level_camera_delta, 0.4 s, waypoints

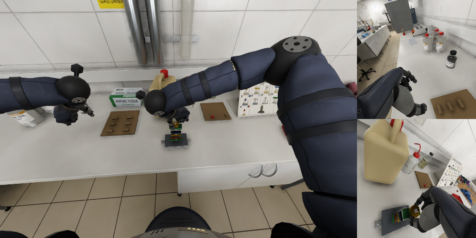R -12 411 357, 0 100 -1, 59 1 81, 15, tips 15 24 124, 15 66 125, 6 43 73, -10 41 65, -21 40 59. L -412 360 355, -8 92 38, 98 0 20, 39, tips 15 -9 124, 15 -84 125, 7 -44 74, -10 -40 66, -21 -39 60. Base. Camera 562, 0 73 68, 100 0 0

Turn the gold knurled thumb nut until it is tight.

R500500500500506500485t502522493i504477492m500500495r500500496l501501496 L500500500500500500499t499500500i500500501m500500500r500500501l500500500 B500500500
